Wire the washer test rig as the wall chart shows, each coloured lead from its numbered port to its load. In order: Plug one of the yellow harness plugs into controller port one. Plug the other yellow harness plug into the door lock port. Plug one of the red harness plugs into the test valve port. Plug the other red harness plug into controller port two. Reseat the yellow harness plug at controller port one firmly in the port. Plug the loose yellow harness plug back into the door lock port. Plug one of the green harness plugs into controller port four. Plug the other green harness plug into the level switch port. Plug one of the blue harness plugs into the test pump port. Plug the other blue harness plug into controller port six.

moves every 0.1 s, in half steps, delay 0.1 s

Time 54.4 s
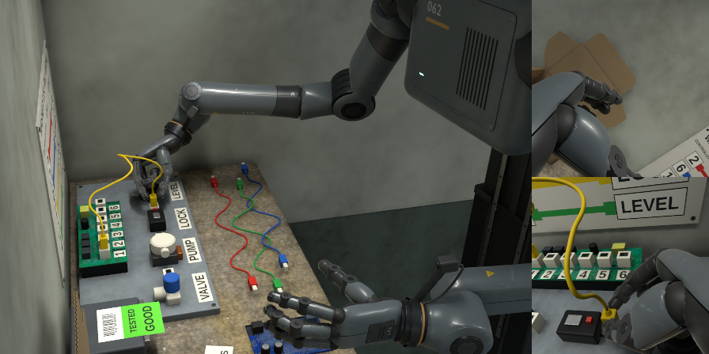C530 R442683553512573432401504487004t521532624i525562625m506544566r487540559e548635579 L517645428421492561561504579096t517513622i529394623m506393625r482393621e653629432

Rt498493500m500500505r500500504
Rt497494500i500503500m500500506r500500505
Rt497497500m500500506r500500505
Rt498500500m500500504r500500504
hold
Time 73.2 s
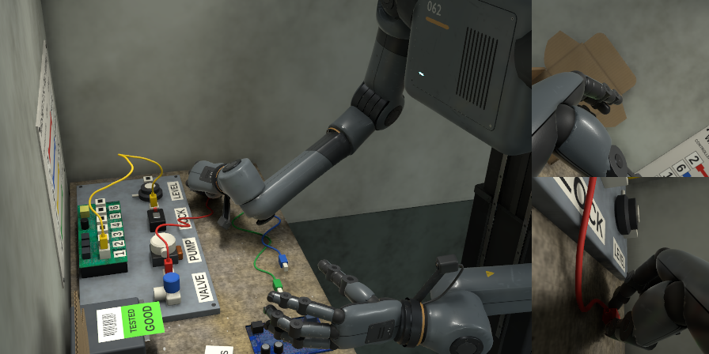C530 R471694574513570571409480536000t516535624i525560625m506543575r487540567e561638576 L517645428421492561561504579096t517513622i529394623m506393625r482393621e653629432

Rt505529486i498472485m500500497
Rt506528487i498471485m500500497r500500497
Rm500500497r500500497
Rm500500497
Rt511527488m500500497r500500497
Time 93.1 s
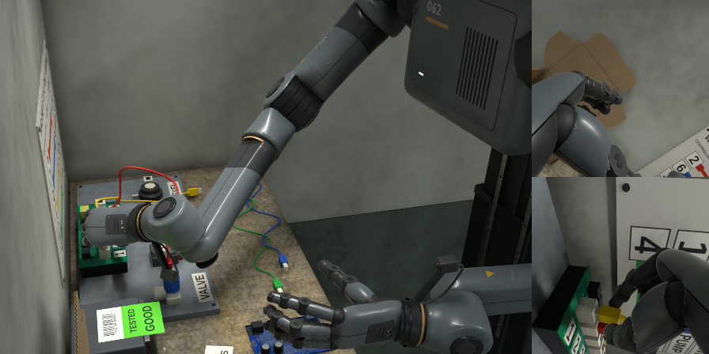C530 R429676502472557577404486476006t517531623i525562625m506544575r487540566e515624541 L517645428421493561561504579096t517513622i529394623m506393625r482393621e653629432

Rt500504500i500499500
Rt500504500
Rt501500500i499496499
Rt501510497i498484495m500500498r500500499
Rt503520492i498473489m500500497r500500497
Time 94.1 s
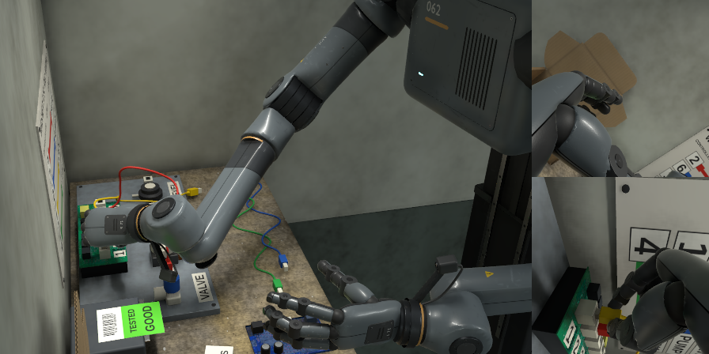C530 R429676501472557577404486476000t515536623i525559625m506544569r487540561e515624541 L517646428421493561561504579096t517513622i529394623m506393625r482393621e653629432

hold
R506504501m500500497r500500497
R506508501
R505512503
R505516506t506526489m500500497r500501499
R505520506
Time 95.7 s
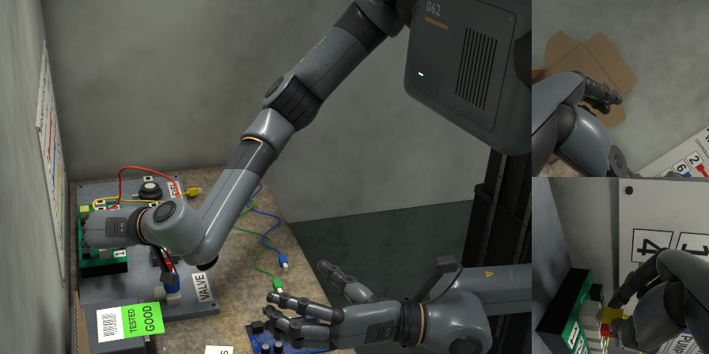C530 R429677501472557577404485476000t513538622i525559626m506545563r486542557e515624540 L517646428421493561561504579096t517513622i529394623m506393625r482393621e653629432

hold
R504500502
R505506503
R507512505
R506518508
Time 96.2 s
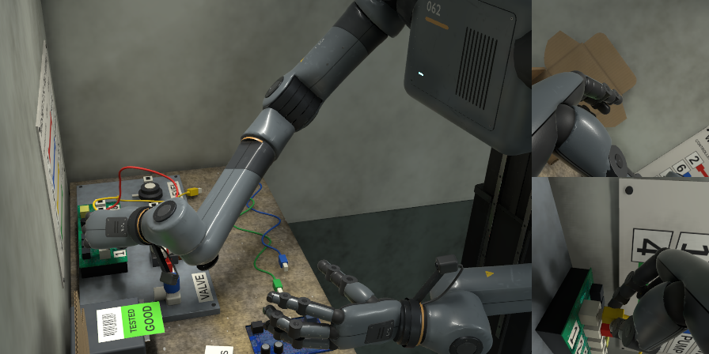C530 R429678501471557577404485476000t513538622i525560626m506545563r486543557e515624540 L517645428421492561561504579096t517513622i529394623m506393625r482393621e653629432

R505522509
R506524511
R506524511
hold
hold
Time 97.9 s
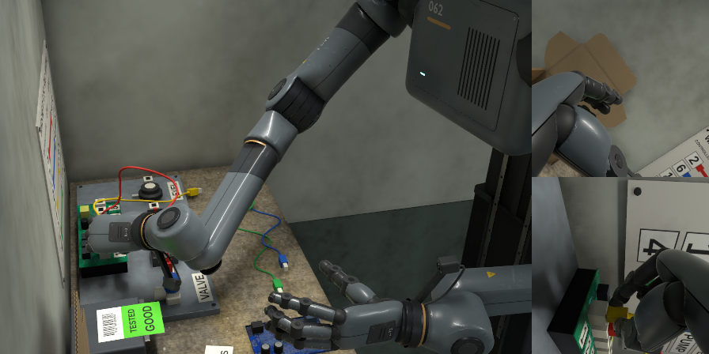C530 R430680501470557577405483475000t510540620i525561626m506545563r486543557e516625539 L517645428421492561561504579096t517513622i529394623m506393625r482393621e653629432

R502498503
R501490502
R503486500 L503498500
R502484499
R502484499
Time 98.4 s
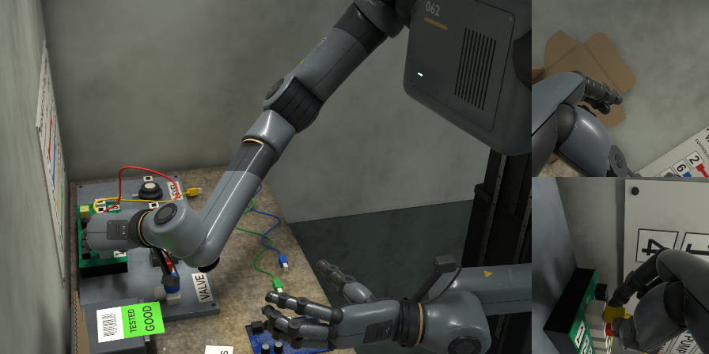C530 R429679501472558577404486476000t513539621i525561626m506545563r486543557e515625540 L516645428421493561561504579096t517513622i529394623m506393625r482393621e653629432

hold
hold
hold
R502486496t505524489i497467483
R499486496
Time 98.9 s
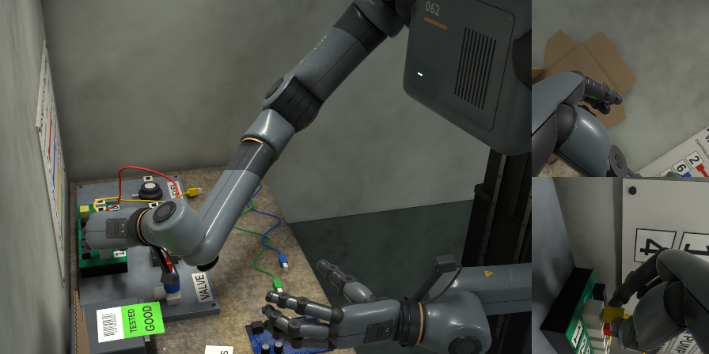C530 R429678501473558577404486476000t513539621i525561626m506545563r486543557e515624540 L516645428421493561561504579096t517513622i529394623m506393625r482393621e653629432

hold
R502486496
hold
hold
hold
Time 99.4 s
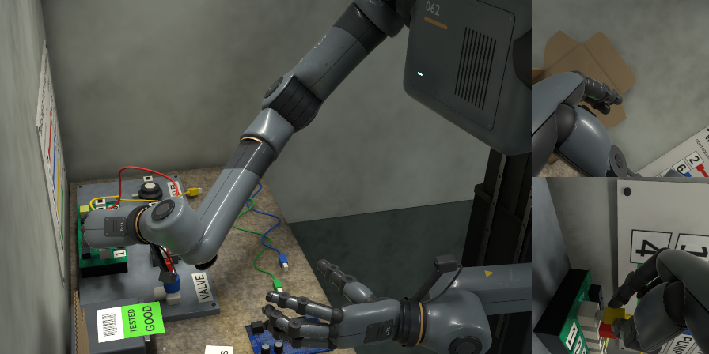C530 R429676500472557577404485476000t509540621i524558625m506545563r486543557e515624540 L517645428421493561561504579096t517513622i529394623m506393625r482393621e653629432

Rt512522491i498474486
hold
Rt516522492i498475486
hold
hold
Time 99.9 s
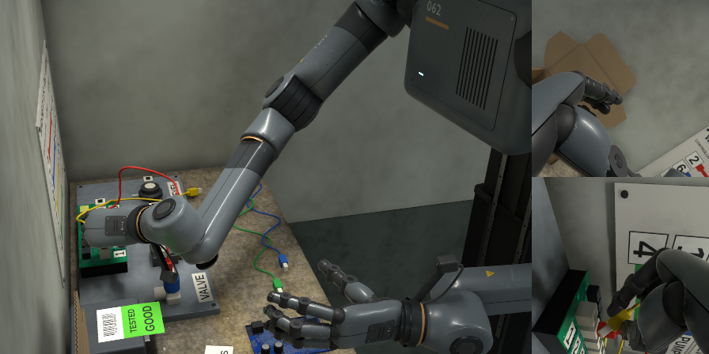C530 R429676500472557577404486476000t503541619i524551623m506545563r486543557e515624540 L517645428421493561561504579096t517513622i529394623m506393625r482393621e653629432

Rt517523492i498476486
hold
hold
hold
hold
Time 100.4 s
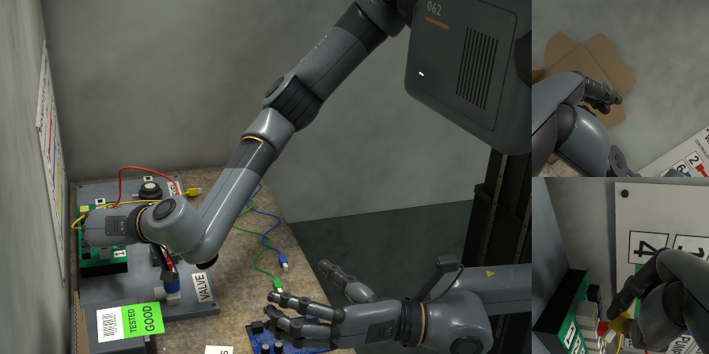C530 R429676500472557577404486476000t501543619i524547622m506545563r486543557e515624540 L517645428421493561561504579096t517513622i529394623m506393625r482393621e653629432

hold
hold
R500494500
R500486500
R500484500
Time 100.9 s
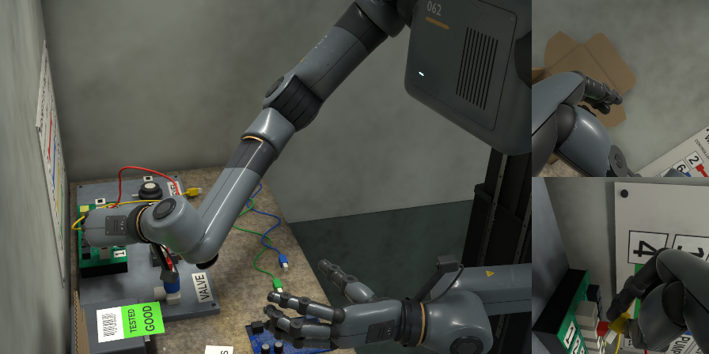C530 R429675500472557577404486476000t501543619i523547622m506545563r486543557e515624540 L517645428421492561561504579096t517513622i529394623m506393625r482393621e653629432

R500486500
R501490502
hold
R500500500
hold
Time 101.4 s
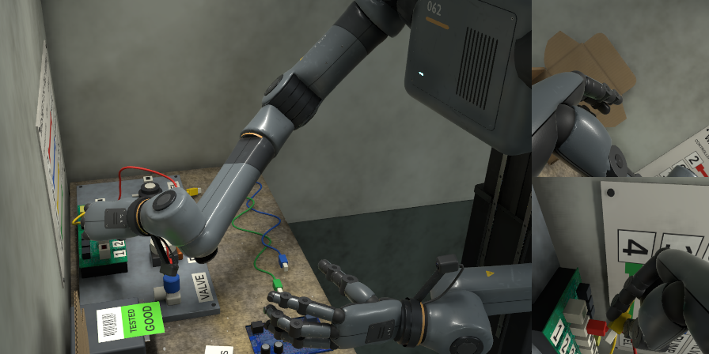C530 R429673500472557577404486476000t501543619i523547622m506545563r486543557e514624541 L517645428421492561561504579096t517513622i529394623m506393625r482393621e653629432

Rt517522492i498478487
Rt516516495i499483491
hold
Rt516516495i499485491
hold
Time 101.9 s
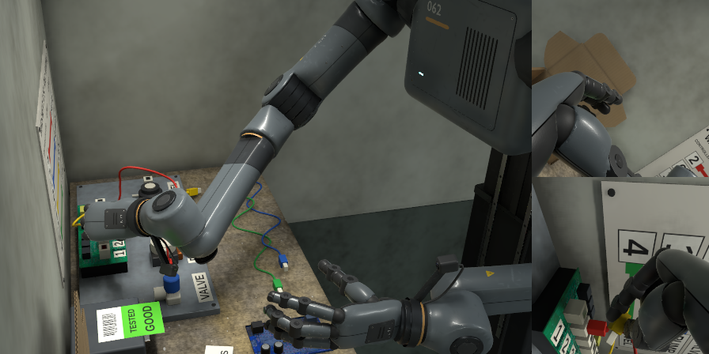C530 R429673500472557577404486476000t500543619i523546622m506545563r486543557e514624541 L517645428421493561561504579096t517513622i529394623m506393625r482393621e653629432

hold
hold
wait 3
Rt509493502i501512504
Rt509491502
Rt509489502i501513504
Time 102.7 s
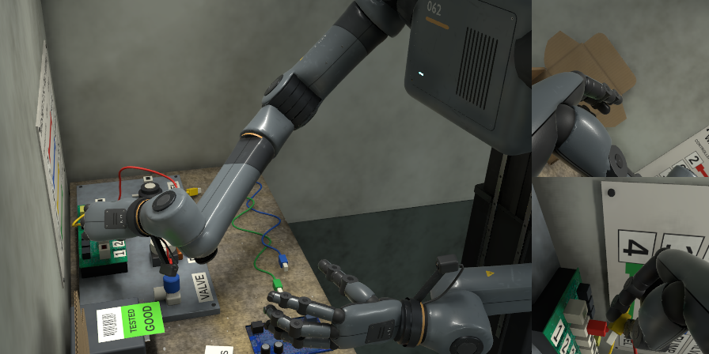C530 R429673500472557577404486476000t501540619i524551624m506545563r486543557e514624541 L517645428421493561561504579096t517513622i529394623m506393625r482393621e653629432

Rt510494501i501508502
Rt511499502i500502501
Rt512502502i500496499
Rt511502502i500496498
Rt506501502i500501500
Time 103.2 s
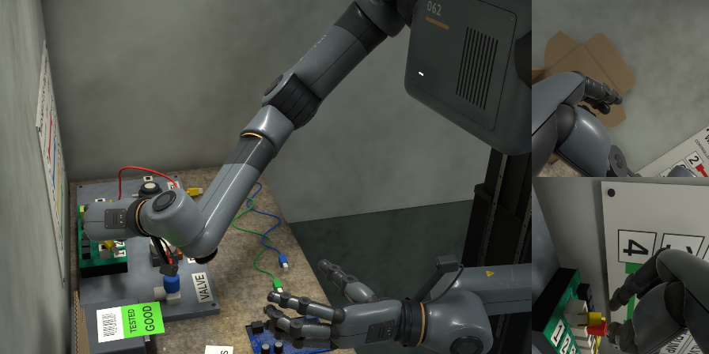C530 R429673500472557577404486476002t519533623i524558626m506545563r486543557e514624541 L517645428421492561561504579096t517513622i529394623m506393625r482393621e653629432

Ri500502500
Ri500500499
Ri500500499
Ri500499499
Rt494499500i500502500m500499509r500498507
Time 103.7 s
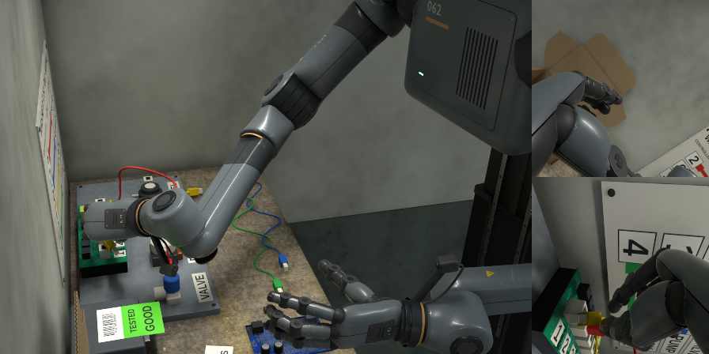C530 R429673500472557577404486476002t523534624i525559625m506545563r486543557e514624541 L517645428421493561561504579096t517513622i529394623m506393625r482393621e653629432

Rt494493500i501507500
Rt495493499i501508500
Rm500500505r500499505
hold
hold
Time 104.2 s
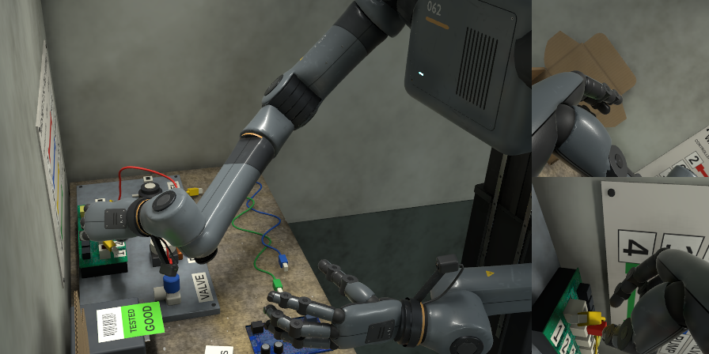C530 R429673500472557577404486476011t517527623i525566625m506544574r487540566e514624541 L517645428421493561561504579096t517513622i529394623m506393625r482393621e653629432

R500498500
R502492499493498498500
R502488499487494493500
R501490504477492487500
R499494506472490484500e501500553
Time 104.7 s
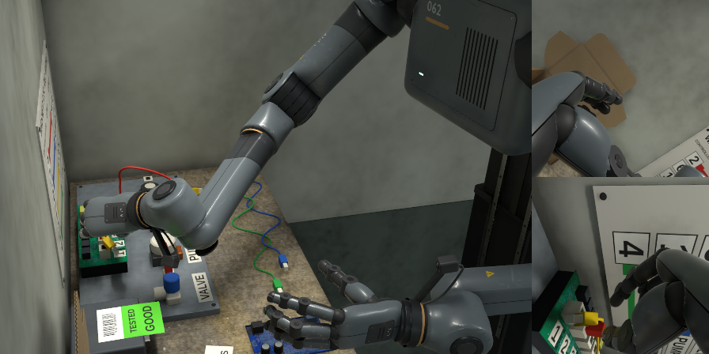C530 R429671500473566570404489473012t517527623i525566625m506544575r487540567e515624547 L517645428421492561561504579096t517513622i529394623m506393625r482393621e653629432

R501498507469488484500
R501498507469488484500
R501498507469488484500
R499498506469488484500
R499498506469488484500
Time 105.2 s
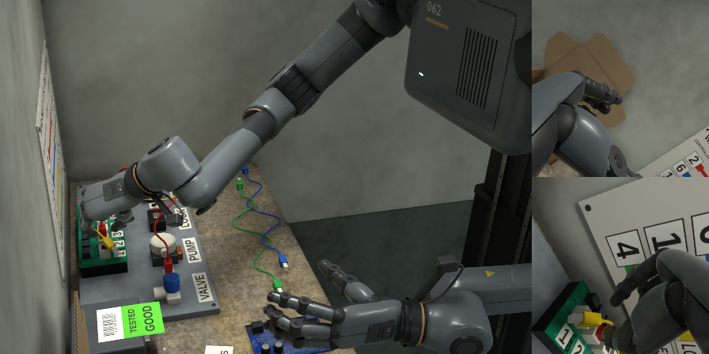C530 R430671501479587544407495464012t517527623i525566625m506544575r487540567e517625560 L517645428421492561561504579096t517513622i529394623m506393625r482393621e653629432

R499500508469488484500
R499500508469488484500
R499500508471488482500
R498500507471488482500
R498500507469488484500
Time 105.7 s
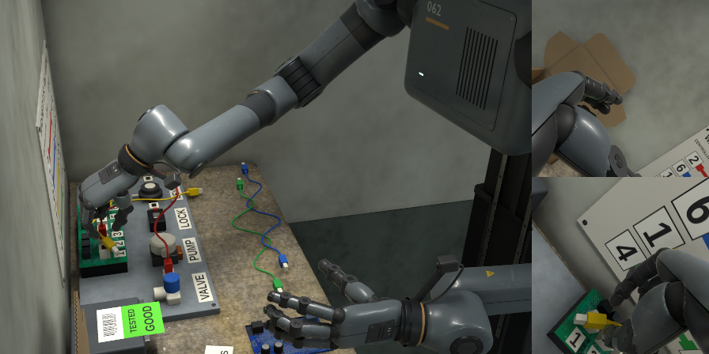C530 R430672502491598516411499454012t517527623i525566625m506544575r487540567e519624570 L517645428421493561561504579096t517513622i529394623m506393625r482393621e653629432

R499502508469488484500
R499502508469488484500
R498502507472490484500
R499502506477492487500
R500500503487496493500e496490511
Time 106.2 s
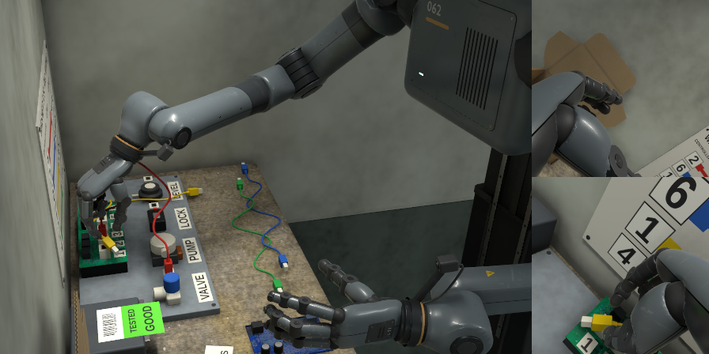C530 R430672503505599489416498446012t517527623i525566625m506544575r487540567e519621575 L517645428421493561561504579096t517513622i529394623m506393625r482393621e653629432

hold
hold
hold
hold
hold
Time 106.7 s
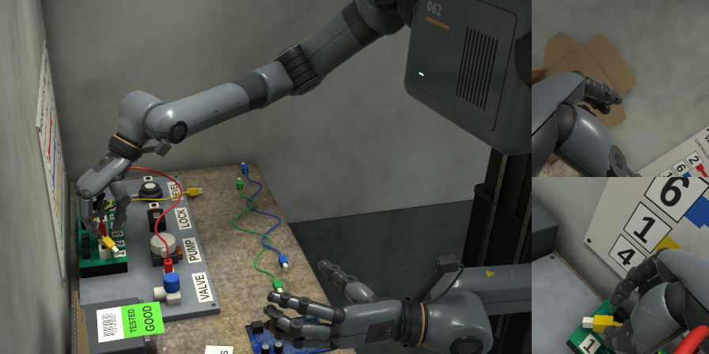C530 R430672503506599487416498445012t517527623i525566625m506544575r487540567e519621576 L517645428421493561561504579096t517513622i529394623m506393625r482393621e653629432

hold
R500512500500498500500
R499524498500494500500
R499526498
R500520500
R501512502
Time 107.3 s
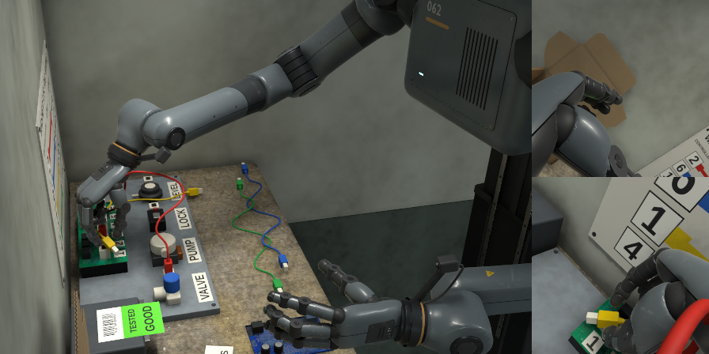C530 R430677502507599487418498443012t517527623i525566625m506544575r487540566e519621575 L517645428421493561561504579096t517513622i529394623m506393625r482393621e653629432

hold
hold
R500502500
hold
Rt500502500i500497500
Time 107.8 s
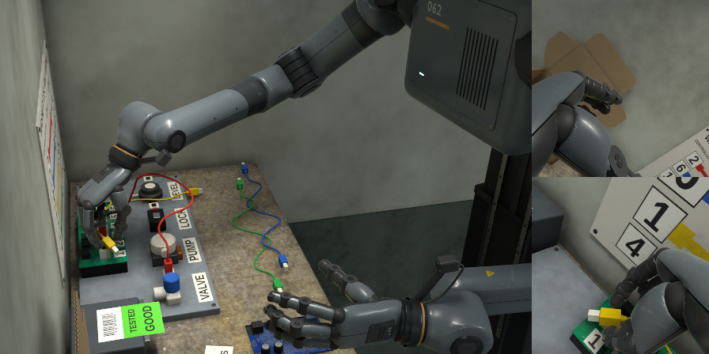C530 R430678502507599487418498443012t517527623i525566625m506544575r487540566e519621574 L517645428421492561561504579096t517513622i529394623m506393625r482393621e653629432

Rt500505500i500495500
Ri500495500
Ri500494500
Rt500503500i500494500
Ri499494500
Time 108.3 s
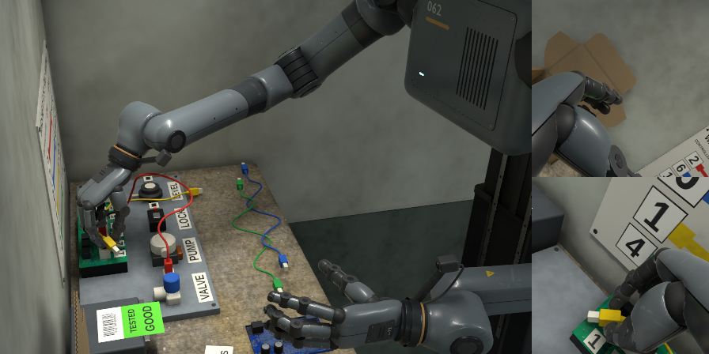C530 R430678502507599487418498443004t517532623i525560625m506544575r487540566e519621574 L517645428421492561561504579096t517513622i529394623m506393625r482393621e653629432

Rt500499500i500498499
Rt501511497i499487495m500500499r500500499
Rt502523492i498477489m500500497r500500497
Rt504531487i498470484
Ri498472485m500500497r500500497
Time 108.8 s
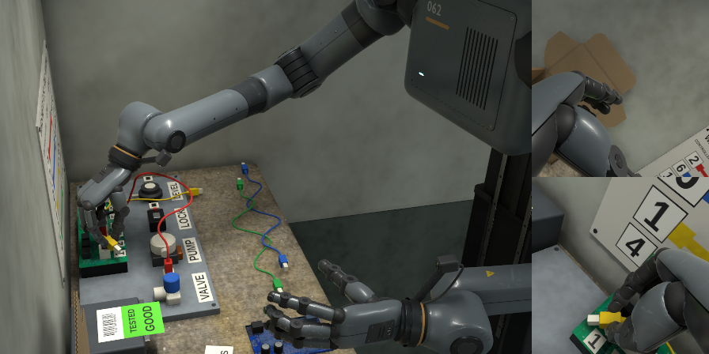C530 R430678503507599487418498443000t514533623i524555624m506544572r487540564e519621574 L517645428421493561561504579096t517513622i529394623m506393625r482393621e653629432

R500500500t506529488m500500497r500500497
Rm500500497
Ri498473485m500500497r500500497
hold
Rt510529488m500500497r500500497
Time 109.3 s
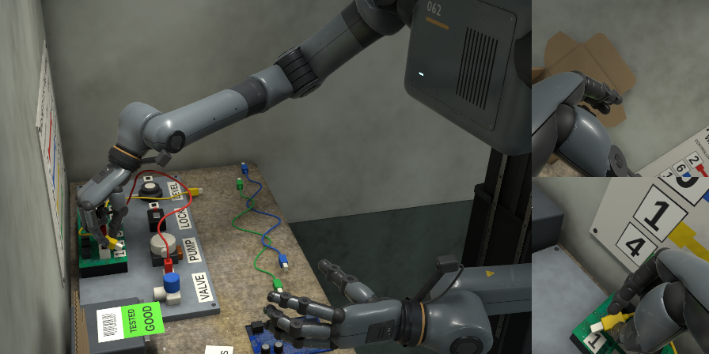C530 R430678503507599487418498443000t509534622i524553624m506544568r487540560e519621574 L517645428421493561561504579096t517513622i529394623m506393625r482393621e653629432

Rt516528489
hold
hold
Rt515529488i498473485
Rt514529488
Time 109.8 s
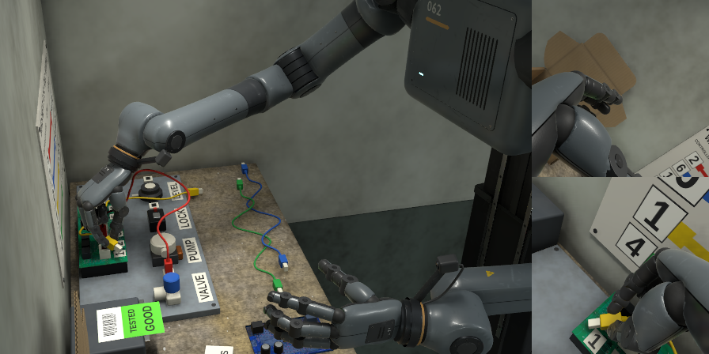C530 R430678502507599487418498443000t515533623i524554624m506544566r487540558e519621574 L517645428421493561561504579096t517513622i529394623m506393625r482393621e653629432

hold
hold
hold
hold
hold
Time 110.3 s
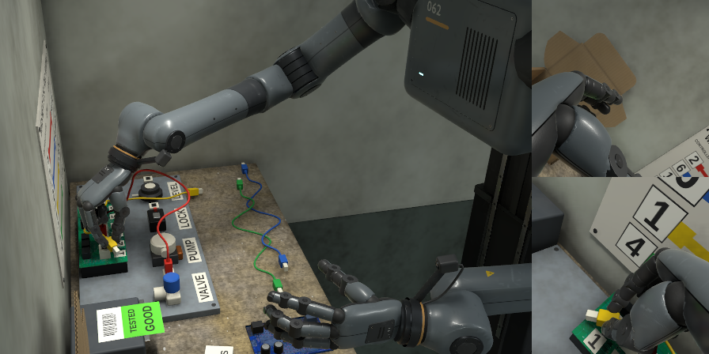C530 R430678502507599487418498443001t520532624i524555625m506544566r487540558e519621574 L517645428421493561561504579096t517513622i529394623m506393625r482393621e653629432

R500492500
R500484500
R500480500
R500482500
R500490500
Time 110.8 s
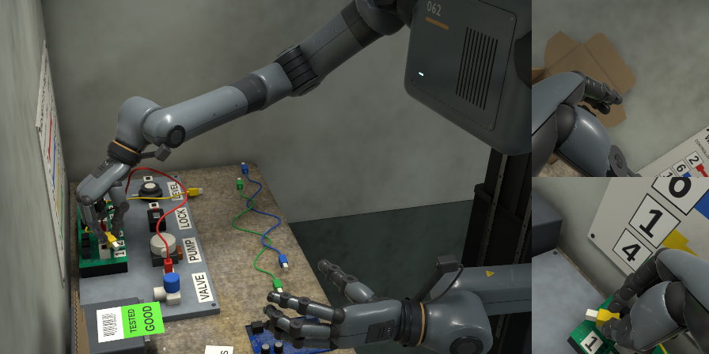C530 R430674503507599487418498443001t521532624i524555625m506544566r487540558e519621575 L517645428421492561561504579096t517513622i529394623m506393625r482393621e653629432

R500496500
hold
hold
Rt508530487
Rt511530487
